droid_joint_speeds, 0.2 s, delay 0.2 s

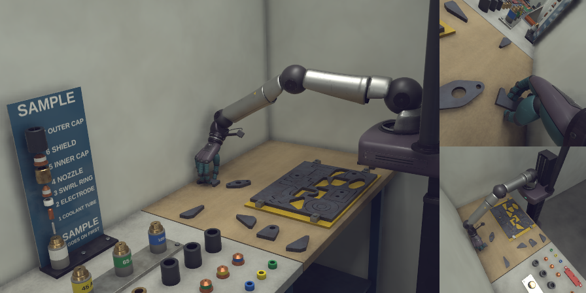R joints -11 83 -13 37 -122 -65 74, 698 198 17, 0 2 -100, 5 100 2, 27, tips 15 24 125, 24 65 126, 7 65 126, -10 40 66, -21 39 60. Torso joints 788. Base. Camera -361 1495 723, 58 -75 -33, -80 -59 -6

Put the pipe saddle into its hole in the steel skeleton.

[0.00, 0.00, 0.00, 0.00, 0.00, 0.00, 0.00, 0.97, 0.007, 0.040, -0.022, -0.007, -0.028, -0.012, -0.002, -0.037, -0.015, 0.001, -0.001, -0.008, -0.002, 0.000, -0.011, 0.000, 0.000, 0.000, 0.00]
